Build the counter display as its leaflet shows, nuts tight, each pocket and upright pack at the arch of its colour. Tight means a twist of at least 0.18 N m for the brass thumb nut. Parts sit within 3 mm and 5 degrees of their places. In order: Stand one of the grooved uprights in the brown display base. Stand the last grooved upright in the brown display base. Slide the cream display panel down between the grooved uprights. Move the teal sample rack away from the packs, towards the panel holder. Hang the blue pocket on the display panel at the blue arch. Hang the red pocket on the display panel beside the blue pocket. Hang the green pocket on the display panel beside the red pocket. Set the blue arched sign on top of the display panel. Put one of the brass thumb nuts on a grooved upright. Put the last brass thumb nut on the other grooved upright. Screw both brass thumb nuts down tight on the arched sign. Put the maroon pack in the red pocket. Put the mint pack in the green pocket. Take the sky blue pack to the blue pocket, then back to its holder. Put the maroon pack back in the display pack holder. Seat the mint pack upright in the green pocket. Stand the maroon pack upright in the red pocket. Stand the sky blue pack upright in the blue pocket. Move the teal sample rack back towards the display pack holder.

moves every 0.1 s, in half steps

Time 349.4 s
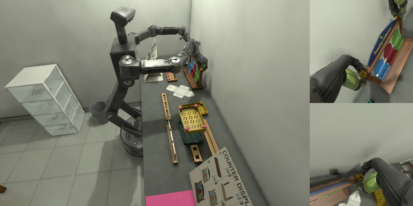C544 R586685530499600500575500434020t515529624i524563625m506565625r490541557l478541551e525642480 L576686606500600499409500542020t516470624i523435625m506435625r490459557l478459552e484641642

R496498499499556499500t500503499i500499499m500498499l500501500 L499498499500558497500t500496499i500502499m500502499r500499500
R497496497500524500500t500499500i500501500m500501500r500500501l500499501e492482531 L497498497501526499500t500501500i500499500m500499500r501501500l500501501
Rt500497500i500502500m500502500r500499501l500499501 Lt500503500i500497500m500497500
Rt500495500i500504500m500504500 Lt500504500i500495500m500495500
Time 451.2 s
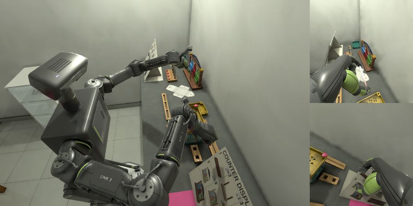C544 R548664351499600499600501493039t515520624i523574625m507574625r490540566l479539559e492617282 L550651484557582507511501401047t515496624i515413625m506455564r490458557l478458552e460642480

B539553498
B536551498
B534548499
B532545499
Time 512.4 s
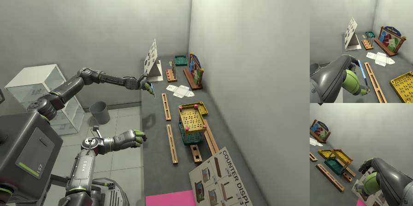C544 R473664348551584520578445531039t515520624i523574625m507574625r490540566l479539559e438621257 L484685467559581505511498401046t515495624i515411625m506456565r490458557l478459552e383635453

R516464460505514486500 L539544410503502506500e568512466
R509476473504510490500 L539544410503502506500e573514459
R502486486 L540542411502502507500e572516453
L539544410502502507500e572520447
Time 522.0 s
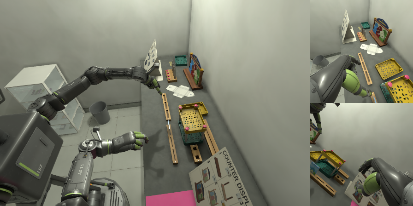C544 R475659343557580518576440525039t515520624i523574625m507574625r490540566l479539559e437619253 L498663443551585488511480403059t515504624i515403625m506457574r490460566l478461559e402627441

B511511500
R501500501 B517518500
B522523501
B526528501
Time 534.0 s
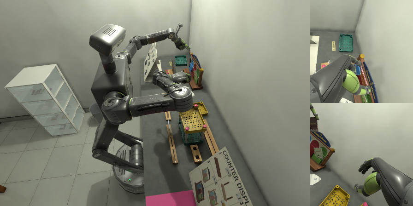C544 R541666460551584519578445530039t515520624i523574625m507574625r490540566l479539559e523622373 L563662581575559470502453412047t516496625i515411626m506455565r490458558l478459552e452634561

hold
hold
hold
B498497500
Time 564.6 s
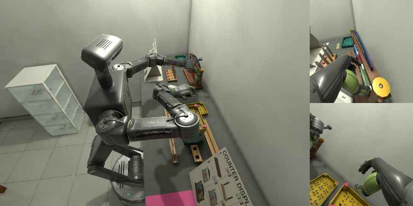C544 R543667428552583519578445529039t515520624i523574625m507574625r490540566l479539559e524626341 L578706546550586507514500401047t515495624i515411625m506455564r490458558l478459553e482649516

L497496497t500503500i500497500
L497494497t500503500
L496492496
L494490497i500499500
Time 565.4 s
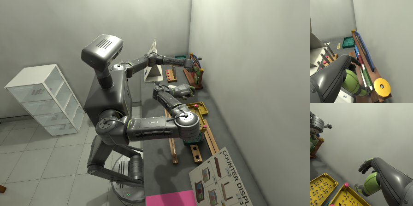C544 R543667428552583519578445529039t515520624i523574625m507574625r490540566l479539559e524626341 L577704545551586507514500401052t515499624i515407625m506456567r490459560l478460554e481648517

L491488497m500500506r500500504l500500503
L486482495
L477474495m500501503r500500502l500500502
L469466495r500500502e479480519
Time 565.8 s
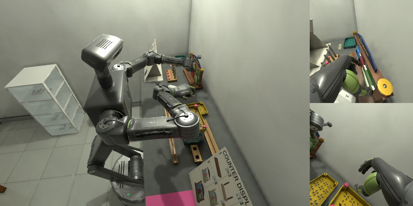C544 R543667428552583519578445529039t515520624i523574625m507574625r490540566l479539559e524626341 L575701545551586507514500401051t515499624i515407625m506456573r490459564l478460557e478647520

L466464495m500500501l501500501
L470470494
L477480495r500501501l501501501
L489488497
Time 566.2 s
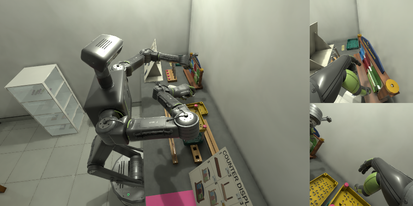C544 R542667428552583519578445529039t515520624i523574625m507574625r490540566l479539559e524626341 L569695544551586507514500401051t515499624i515407625m506456574r490459565l479460559e473643524

hold
hold
hold
hold
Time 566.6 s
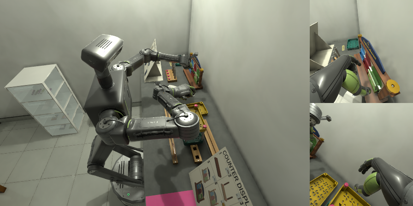C544 R543667428552583519578445529039t515520624i523574625m507574625r490540566l479539559e524626341 L569695544551586507514500401051t515499624i515407625m506456574r490460566l479461559e472643524

B498498500
B493492500
B486486500
B480480500
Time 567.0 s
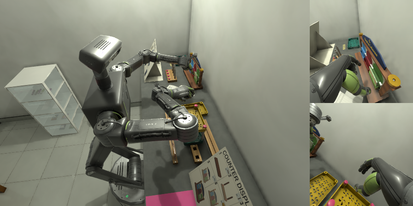C544 R540667424552583519578445529039t515520624i523574625m507574625r490540566l479539559e521626337 L565695540550586507514500401051t515499624i515407625m506456574r490460566l479461559e469643521

B475474500
L496494493501500499500 B470469501
B466465501
B462460500
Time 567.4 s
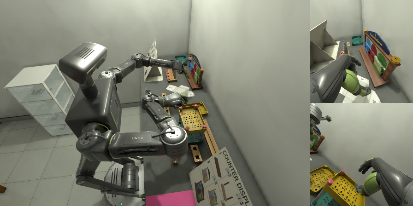C544 R527667409552583519578445529039t515520624i523574625m507574625r490540566l479539559e510626323 L553695524551586507514500401051t515499624i515407625m506456574r490460566l479461559e458643507

B459457500
B457455501
L497494497 B455453501
B452451500
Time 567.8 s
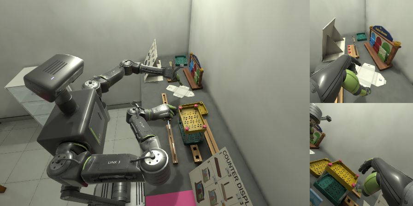C544 R509667386552583519578445529039t515520624i523574625m507574625r490540566l479539559e493626302 L535694502551586507514500401051t515499624i515407625m506456574r490460566l479461559e441643485

B452450500
B452449501
B452450501
B452451500
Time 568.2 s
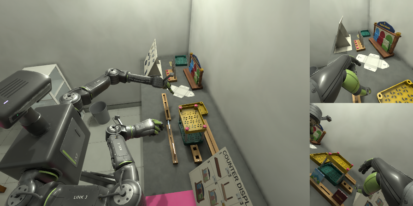C544 R491667362552583519578444529039t515520624i523574625m507574625r490540566l479539559e475626278 L516694478551586508514500401051t515499624i515407625m506456574r490460566l479461559e422643461

L497498500 B454453500
B457455501
B461459501
B465463500
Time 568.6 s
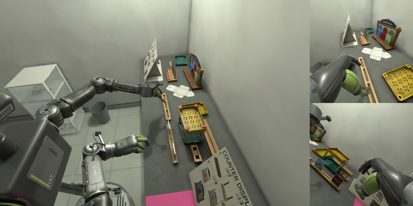C544 R472667339552583519578444529039t515520624i523574625m507574625r490540566l479539559e454627252 L497694456551586508515500401051t515499624i515407625m506456574r490460566l479461559e402644435

B468467500
B473472500
B478477500
B483483500
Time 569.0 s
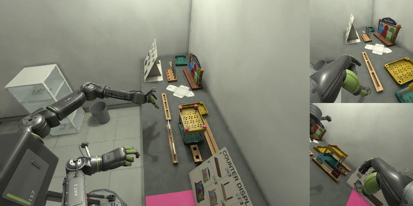C544 R464667329552583519578444529039t515520624i523574625m507574625r490540566l479539559e447627243 L489694445551586508515500401051t515499624i515407625m506456574r490460566l479461559e394644425

B488488501
B494494500
hold
hold
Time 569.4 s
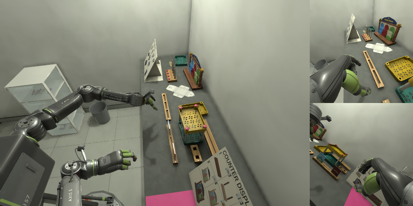C544 R462667326552583519578445529039t515520624i523574625m507574625r490540566l479539559e444627239 L487695442551586508515500401051t515499624i515407625m506456574r490460566l479461559e391644421

hold
hold
hold
hold
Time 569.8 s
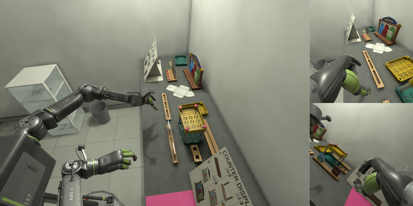C544 R462667327552583519578444529039t515520624i523574625m507574625r490540566l479539559e444626239 L487694443551586508515500401051t515499624i515407625m506456574r490460566l479461559e391643422

hold
hold
hold
L498498496t500501500
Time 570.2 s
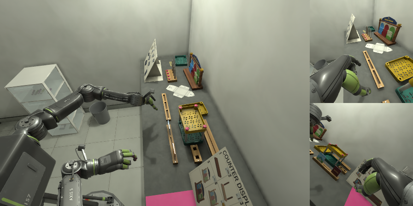C544 R462667327552583519578445529039t515520624i523574625m507574625r490540566l479539559e444626239 L487695443551586508515500401051t515499624i515407625m506456574r490460566l479461559e391643422

L501498484t500503500i500497500
L506498467
L516502443500502500500i500498500
L524508423
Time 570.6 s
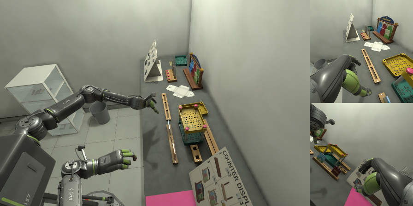C544 R462667327552583519578445529039t515520624i523574625m507574625r490540566l479539559e444626239 L490695434551586507514500401056t515502624i515405625m506456574r490460566l479461559e394644420

L528510413500502500500
L529510406501502501500e549510463
L529510403e550506459
L529510403500502500500e551508455
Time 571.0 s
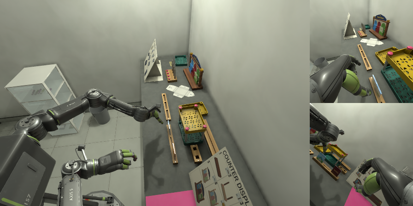C544 R462667326552583519578445529039t515520624i523574625m507574625r490540566l479539559e444626239 L497699414550586507513500401056t515502624i515405625m506456574r490460566l479461559e404646413

L529510403e550512451
L527510405500502500500e548514446
L527510405e547514442
L529510406501502501500e548510435
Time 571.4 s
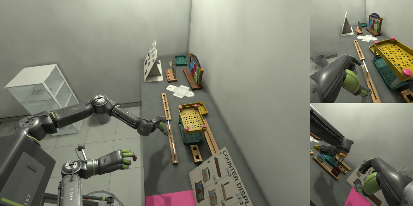C544 R462667327552583519578445529039t515520624i523574625m507574625r490540566l479539559e444626239 L504701393551586506511500401056t515502624i515405625m506456574r490460566l479461559e415649401

L529510403500504503500e548510429
L527508405e541512428
L526510409500502500500e538510425
L523510420
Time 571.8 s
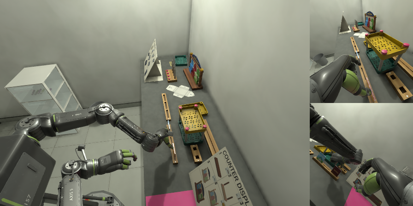C544 R462667326552583519578445529039t515520624i523574625m507574625r490540566l479539559e444626239 L510705373550587505509500400056t515502624i515405625m506456574r490460566l479461559e424651386

L518504437500502500500
L509500459
L502500480
hold
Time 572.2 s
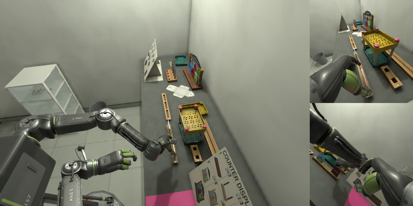C544 R462667326552583519578444529039t515520624i523574625m507574625r490540566l479539559e444626239 L513705365549587505509500400056t515502624i515405625m506456574r490460566l479461559e427652377

hold
hold
L500508503
L503520506500500503500
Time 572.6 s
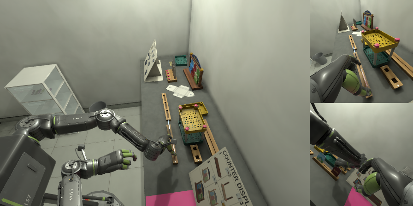C544 R462667326552583519578444529039t515520624i523574625m507574625r490540566l479539559e444626239 L513707366549587505509500400056t515502624i515405625m506456574r490460566l479461559e427653377

L502526504
L502524504
L499520501500498500500
L499516499
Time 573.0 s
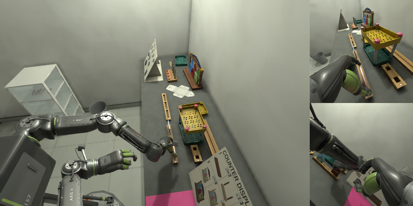C544 R462667326552583519578445529039t515520624i523574625m507574625r490540566l479539559e444627239 L514713367548588505510500400056t515502624i515405625m506456574r490460566l479461559e427656375

L499512499
L497508500
hold
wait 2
L497498500t500488500i500513500
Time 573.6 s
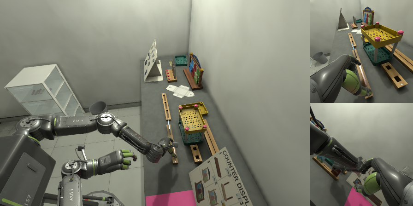C544 R462667326552583519578445529039t515520624i523574625m507574625r490540566l479539559e444626239 L514714367548587505510500400056t515502624i515405625m506456574r490460566l479461559e427657374

hold
L496498502t500488500i500511500
Lt500498500i500502500
Lt500495501i501506501m500500497r500500497l500500498
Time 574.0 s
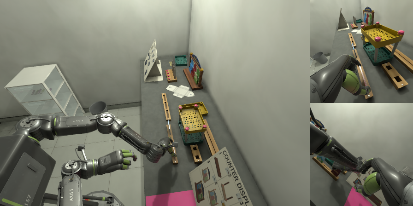C544 R462667326552583519578445529039t515520624i523574625m507574625r490540566l479539559e444627239 L513715367548587505510500400046t515496624i514411625m506456574r490460566l479461559e427657374

Ll501500497
Lt500491500i501509500m500500497
Lm500500497r500500497l501499497
Lm500500497
Lm500500497r500500497l500500498
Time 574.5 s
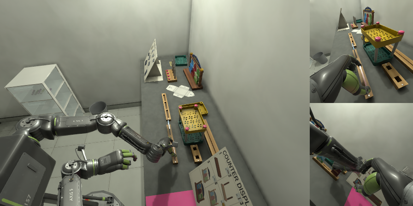C544 R462667326552583519578445529039t515520624i523574625m507574625r490540566l479539559e444627239 L513715367548588505510500400046t515496624i515412625m506456569r490460561l479460555e427657374

Lm500500497r500499497l500500498
L497492500
L497486500t501492500m500500497r500499498l500499498
L497478500
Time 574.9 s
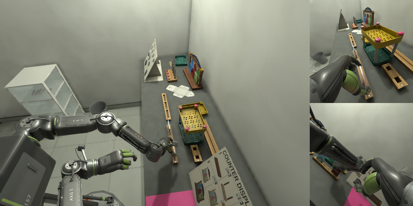C544 R462667326552583519578445529039t515520624i523574625m507574625r490540566l479539559e444627239 L513712367548588505510500400046t515496624i515412625m506456565r490459558l478459553e427656375

L497470497
L497458497m500499499r500499499e503476506
L496448502e504470510
L493438513e499468521
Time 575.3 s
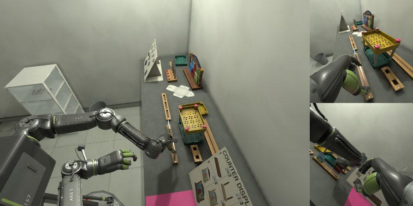C544 R462667326552583519578445529039t515520624i523574625m507574625r490540566l479539559e444626239 L513704368548587505510500400047t515496624i515412625m506455564r490458558l478459552e427652377

L488430527499500499500
L483420544497500497500
L476420557496500496500
L473420566497500494500
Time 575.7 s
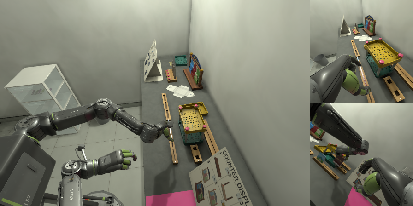C544 R462667326552583519578445529039t515520624i523574625m507574625r490540566l479539559e444626239 L509687378551586503510498400047t515496624i515412625m506455564r490458558l478459552e424645389

L472420570497500494500e468460563
L473420569497498494500
L473418569497500494500
L472418570497500494500
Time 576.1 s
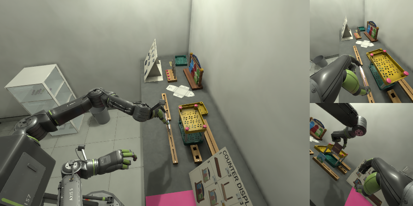C544 R462667327552583519578445529039t515520624i523574625m507574625r490540566l479539559e444626239 L504670394554584501510495401047t515496624i515412625m506455564r490458558l478459552e415637403

L473420569497500494500
L475424564497498494500
L479430557497498494500
L483446541e475476520
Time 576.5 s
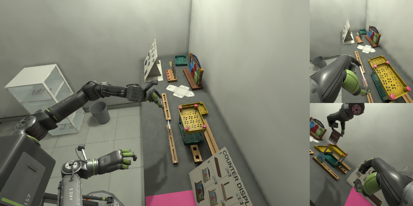C544 R462667327552583519578445529039t515520624i523574625m507574625r490540566l479539559e444626239 L499654408558582500510492401047t515496624i515412625m506455564r490458558l478459552e407632411

L488464527
L495482511
L497494500
hold
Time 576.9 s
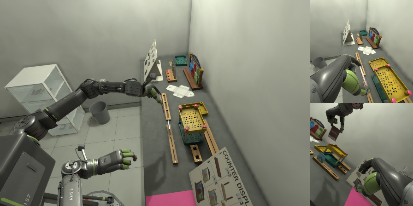C544 R462667327552583519578445529039t515520624i523574625m507574625r490540566l479539559e444626239 L499651411557582500510492401047t515496624i515412625m506455564r490458558l478459552e405629413

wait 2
L497498497
hold
L496498496
hold
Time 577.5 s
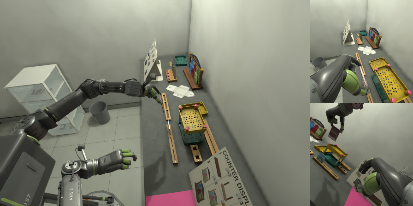C544 R462667327552583519578445529039t515520624i523574625m507574625r490540566l479539559e444626239 L498651410558582500510492401047t515496624i515412625m506455564r490458558l478459552e405629413

L497498497499500499500
hold
hold
B501501500
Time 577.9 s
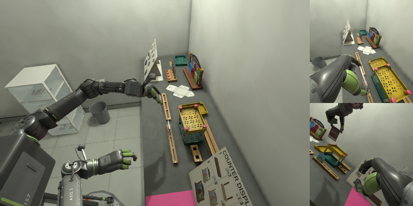C544 R462667327552583519578445529039t515520624i523574625m507574625r490540566l479539559e444626239 L498652410558581499510492401047t515496624i515412625m506455564r490458558l478459552e405629413

B504505500
B509511500
L501500501 B515517500
B520523500
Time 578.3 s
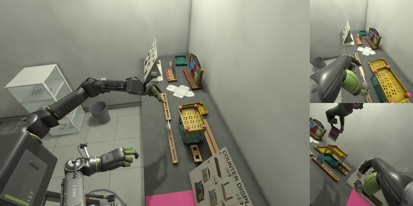C544 R465666330552583520578444529039t515520624i523574625m507574625r490540566l479539559e447626244 L501651414558581499510492401047t515496624i515412625m506455564r490458558l478459552e408629417

B524528499
B528533499
B532538499
B536541500
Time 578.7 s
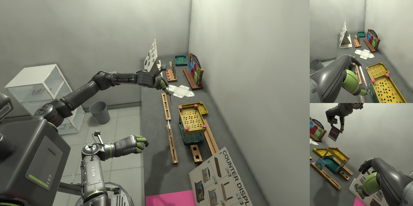C544 R476667346552583519578444529039t515520624i523574625m507574625r490540566l479539559e458626259 L512651430558581499510492401047t515496624i515412625m506455564r490458558l478459552e419629433

B538544500
B541548499
B543550499
B545552499
